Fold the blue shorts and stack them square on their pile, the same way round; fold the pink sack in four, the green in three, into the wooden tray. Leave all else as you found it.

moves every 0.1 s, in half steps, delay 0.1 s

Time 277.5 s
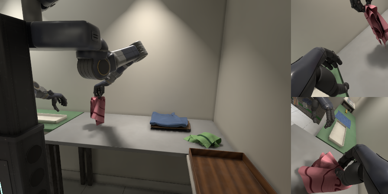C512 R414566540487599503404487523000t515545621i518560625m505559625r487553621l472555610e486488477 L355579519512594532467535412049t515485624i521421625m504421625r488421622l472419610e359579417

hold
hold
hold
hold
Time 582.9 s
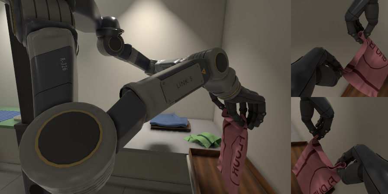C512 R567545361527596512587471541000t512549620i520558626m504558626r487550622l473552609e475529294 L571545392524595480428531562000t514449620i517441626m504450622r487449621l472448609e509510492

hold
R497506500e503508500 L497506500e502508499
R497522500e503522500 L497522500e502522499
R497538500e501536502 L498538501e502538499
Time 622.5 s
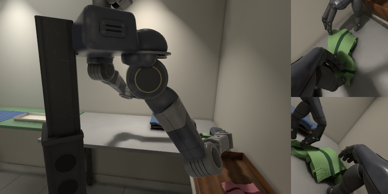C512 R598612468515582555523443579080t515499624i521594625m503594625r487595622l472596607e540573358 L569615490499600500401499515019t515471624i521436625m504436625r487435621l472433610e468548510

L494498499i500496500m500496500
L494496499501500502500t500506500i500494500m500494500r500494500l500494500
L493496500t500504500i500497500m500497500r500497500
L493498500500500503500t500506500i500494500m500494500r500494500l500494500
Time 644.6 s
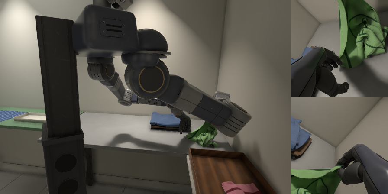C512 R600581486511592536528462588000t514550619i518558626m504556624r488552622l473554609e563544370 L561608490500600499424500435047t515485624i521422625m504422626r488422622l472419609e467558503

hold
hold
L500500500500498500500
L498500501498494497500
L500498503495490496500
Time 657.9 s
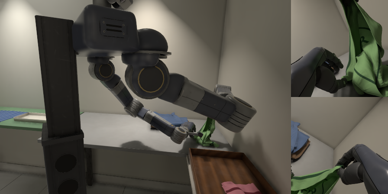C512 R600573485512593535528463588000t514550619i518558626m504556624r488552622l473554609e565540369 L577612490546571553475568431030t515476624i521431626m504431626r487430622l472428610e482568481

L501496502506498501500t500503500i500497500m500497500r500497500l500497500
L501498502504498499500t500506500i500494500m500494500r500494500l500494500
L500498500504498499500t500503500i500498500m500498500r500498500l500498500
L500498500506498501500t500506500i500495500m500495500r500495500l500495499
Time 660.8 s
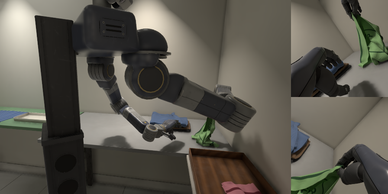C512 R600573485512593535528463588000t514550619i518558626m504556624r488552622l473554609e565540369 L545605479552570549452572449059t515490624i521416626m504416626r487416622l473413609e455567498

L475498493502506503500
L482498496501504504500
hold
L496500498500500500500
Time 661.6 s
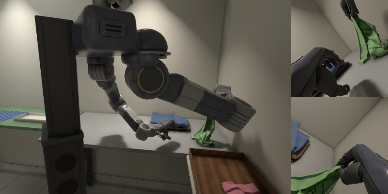C512 R600573485512593535528463589000t514550619i518558626m504556624r488552622l473554609e565540369 L540605477552571548448571452059t515490624i521416626m504416626r487416622l473413609e454566500

R499478498e500478503 L499478498e505476504
R498464497e500464503 L499464498e501464502
R496454498e500456503 L499454498e498456501
R496444498e501452504 L497446500e500454503
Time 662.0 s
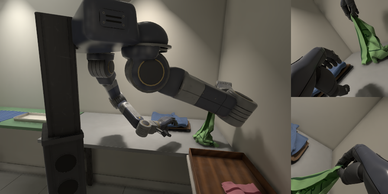C512 R600565485512593535528463588000t514550619i518558626m504556624r488552622l473554609e565533369 L540598477552571547448571452059t515490624i521416626m504416626r487416622l473413609e454559500

R497446500e501454504 L497446500e500454503
R499454498e500456503 L500454500e501456502
R499456498e500456503 L500456500e500458500
R499458498e500458503 L499458498e500458500
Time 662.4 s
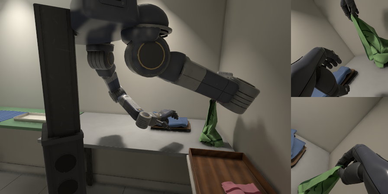C512 R600555485512593535528463589000t514550619i518558626m504556624r488552622l473554609e565523369 L540587478552571548448571452059t515490624i521416626m504416626r487416622l473413609e454549501

R496458498e500458503 L498458497e500458500
R496458498e500458503 L498458497e500458500
R499456498e500458503 L497458500e500458500
R499458498e500458503 L497458500e501458502
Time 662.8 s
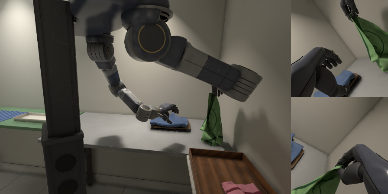C512 R600545485512593535528463588000t514550619i518558626m504556624r488552622l473554609e565513369 L540578477552571547448571452059t515490624i521416626m504416626r487416622l473413609e454540501

R497462500e498462504 L499462498e500460500
R496474498e498468504 L499474498e500464497
hold
hold
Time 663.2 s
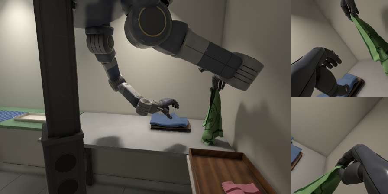C512 R600540485512593535528463588000t514550619i518558626m504556624r488552622l473554609e565507369 L540572477552571548448571452059t515490624i521416626m504416626r487416622l473413609e454533500

R499498498
hold
hold
hold
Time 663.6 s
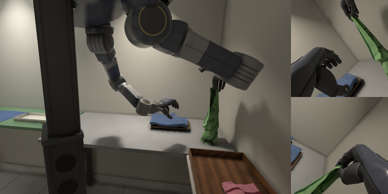C512 R600540485511593535528463589000t514550619i518558626m504556624r488552622l473554609e565507369 L540573477552571548448571452059t515490624i521416626m504416626r487416622l473413609e454533500

R493494498500502500500
R492490496
R488486494
R484484492502502499500t505521488
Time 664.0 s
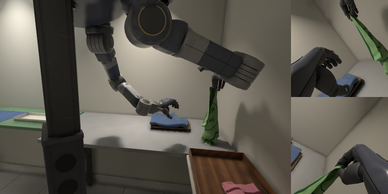C512 R599539485512593535529463588000t514550619i518558626m504556624r488552622l473554609e565507368 L540573477552571548448571452059t515490624i521416626m504416626r487416622l473413609e454533500

R479480491
R476476491503502500500
R476474491
R476476491502502499500
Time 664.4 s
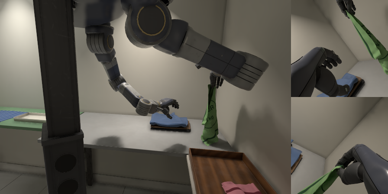C512 R595534483512592537530461587000t514550619i518558626m504556624r488552622l473554609e566507365 L540572477552571548448571452059t515490624i521416626m504416626r487416622l473413609e454533500

R474478492502502499500
R473478490
R475480489502502499500
R473480490
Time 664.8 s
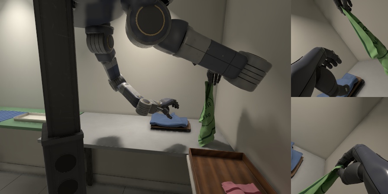C512 R590530481514592538531460586000t514550619i518558626m504556624r488552622l473554609e566507362 L540572477552571548448571452059t515490624i521416626m504416626r487416622l473413609e454533500

R472482488502502499500
R473480490503502500500e500500490
R473482490503502500500e501498492
R470484490502502499500
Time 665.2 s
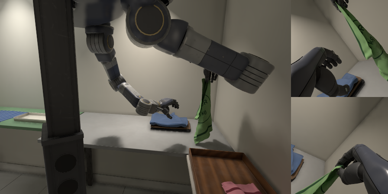C512 R584526479515591539533458585000t514550619i518558626m504556624r488552622l473554609e566508360 L540572477552571548448571452059t515490624i521416626m504416626r487416622l473413609e454533500

R470484490
R470484490502502499500
R473486490
R477490492
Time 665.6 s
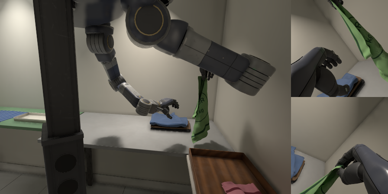C512 R578523477516590540533457584000t514550619i518558626m504556624r488552622l473554609e565509358 L540572477552571548448571452059t515490624i521416626m504416626r487416622l473413609e454533500

R484492495500502500500
R488494497
R490496497
hold
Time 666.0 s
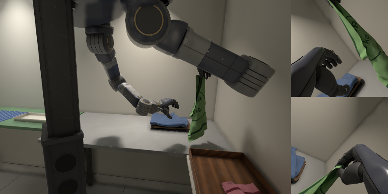C512 R576522476516590540534457583000t514550619i518558626m504556624r488552622l473554609e565510358 L540572477552571548448571452059t515490624i521416626m504416626r487416622l473413609e454533500

hold
hold
hold
hold
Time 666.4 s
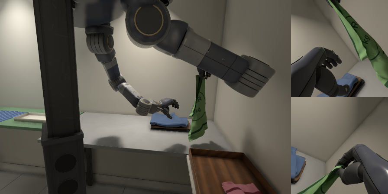C512 R576522476516590540534457583000t514550619i518558626m504556624r488552622l473554609e565510358 L540572477552571548448571452059t515490624i521416626m504416626r487416622l473413609e454533500

hold
hold
hold
hold
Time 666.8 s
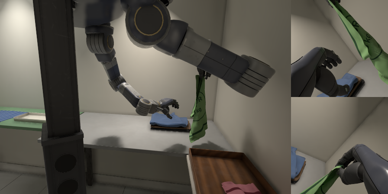C512 R576522476516590540534457583000t514550619i518558626m504556624r488552622l473554609e565510358 L540572477552571548448571452059t515490624i521416626m504416626r487416622l473413609e454533500

hold
hold
hold
hold
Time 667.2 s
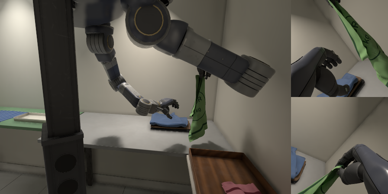C512 R576522476516590540534457583000t514550619i518558626m504556624r488552622l473554609e565510358 L540572477552571548448571452059t515490624i521416626m504416626r487416622l473413609e454533500

hold
hold
hold
hold
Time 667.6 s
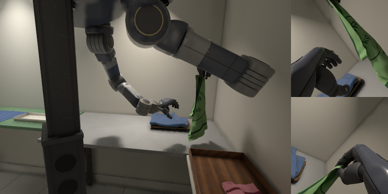C512 R576522476516590540534457583000t514550619i518558626m504556624r488552622l473554609e565510358 L540572477552571548448571452059t515490624i521416626m504416626r487416622l473413609e454533500

hold
hold
hold
hold
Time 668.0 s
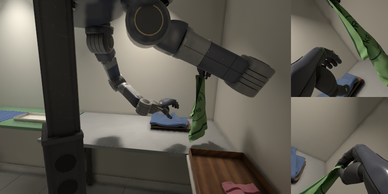C512 R576522476516590540534457583000t514550619i518558626m504556624r488552622l473554609e565510358 L540572477552571548448571452059t515490624i521416626m504416626r487416622l473413609e454533500

hold
hold
hold
hold
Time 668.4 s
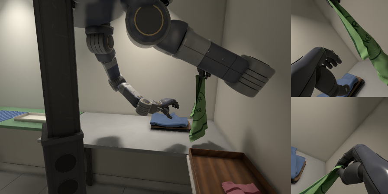C512 R576522476516590540534457583000t514550619i518558626m504556624r488552622l473554609e565510358 L540572477552571548448571452059t515490624i521416626m504416626r487416622l473413609e454533500

hold
L501498502497500500500t500501500i500499500r500499500
L504496502492500499500m500499500l500499500
L508496504487500499500i500499500r500499500
L510496507484500499500t500502500i500498500m500498500r500498500
L513496508479500498500l500499500
